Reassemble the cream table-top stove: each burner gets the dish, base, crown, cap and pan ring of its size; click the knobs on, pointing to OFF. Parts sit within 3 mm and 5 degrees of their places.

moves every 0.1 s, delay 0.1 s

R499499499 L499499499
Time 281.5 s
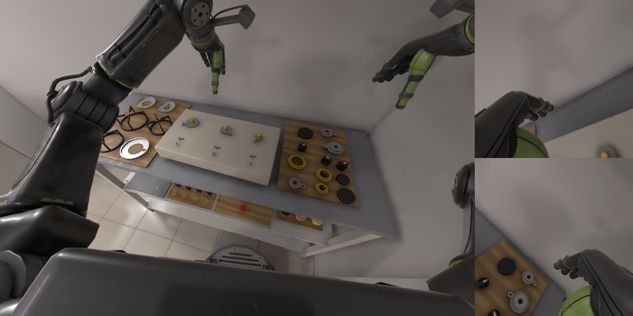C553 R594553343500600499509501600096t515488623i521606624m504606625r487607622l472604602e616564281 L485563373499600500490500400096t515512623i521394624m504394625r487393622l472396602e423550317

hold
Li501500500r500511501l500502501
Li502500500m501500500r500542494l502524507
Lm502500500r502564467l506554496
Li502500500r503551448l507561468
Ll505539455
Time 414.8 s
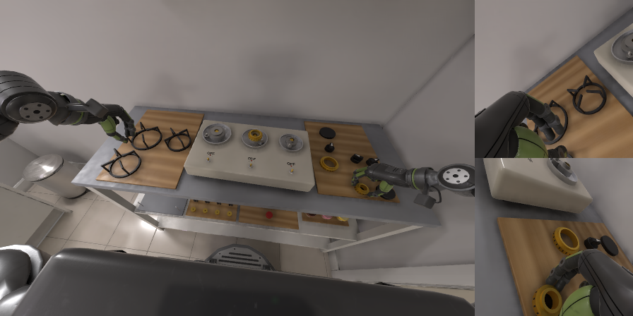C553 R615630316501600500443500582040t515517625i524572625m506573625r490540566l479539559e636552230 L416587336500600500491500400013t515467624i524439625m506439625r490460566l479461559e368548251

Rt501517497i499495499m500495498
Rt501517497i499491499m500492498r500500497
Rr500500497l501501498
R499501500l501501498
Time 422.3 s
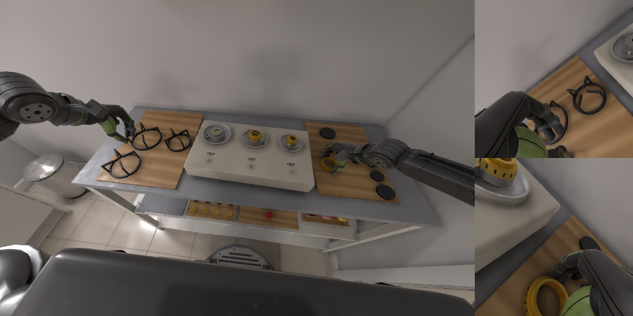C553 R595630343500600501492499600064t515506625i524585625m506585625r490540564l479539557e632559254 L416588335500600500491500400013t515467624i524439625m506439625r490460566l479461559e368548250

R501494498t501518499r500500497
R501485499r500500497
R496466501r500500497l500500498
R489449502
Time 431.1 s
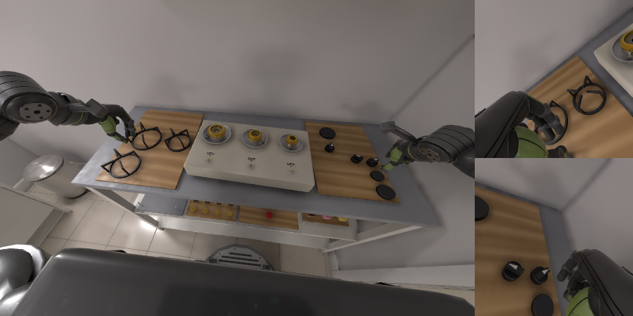C553 R632614330500600500569500573034t515513610i515581611m506543574r490540566l479539560e635552239 L416587335500600500491500400013t515467624i524439625m506439625r490460566l479461559e368548250

R512504496
hold
hold
R499498500
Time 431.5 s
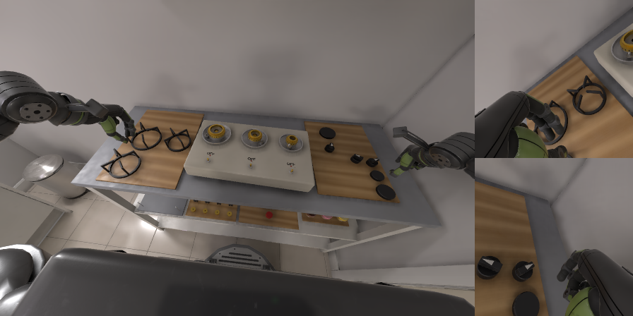C553 R639616328499600500571501570034t515513610i515581611m506543574r490540566l479539560e635552236 L415587335499600500491500400013t515467624i524439625m506439625r490460566l479461559e368548250

hold
hold
R499499500
hold
R499499500
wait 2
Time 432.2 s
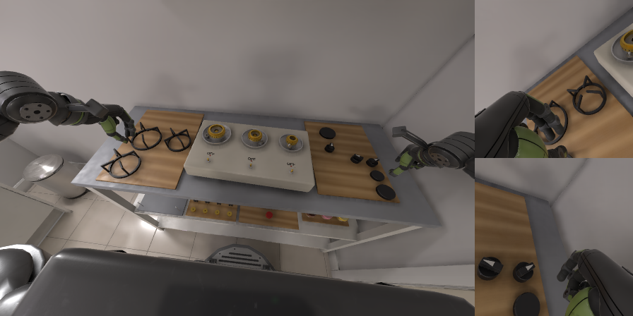C553 R639616329500600500571500570034t515513610i515581611m506543574r490540566l479539560e636552237 L416587335499600500491500400013t515467624i524439625m506439625r490460566l479461559e368548250

R498509499
R496518499
R495523499
R496523500
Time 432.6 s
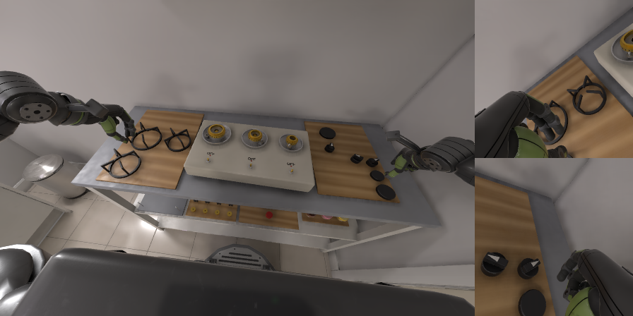C553 R638621329500600500571500571034t515513610i515581611m506543574r490540566l479539560e635553238 L416587335499600500491500400013t515467624i524439625m506439625r490460566l479461559e368548250

R498523499
R498522499
R499520499
R500517499t501505497i501495497
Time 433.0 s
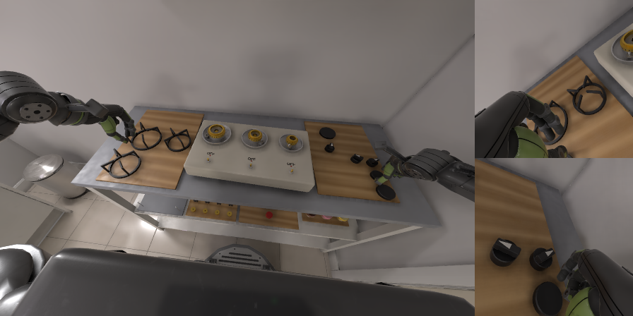C553 R637631329500600500571500571034t515513610i515581611m506543574r490540566l479539560e635555240 L416587335499600500491500400013t515467624i524439625m506439625r490460566l479461559e368548250

R500510499
R499505499
R499503499t501505499i501495500
Rt500501500
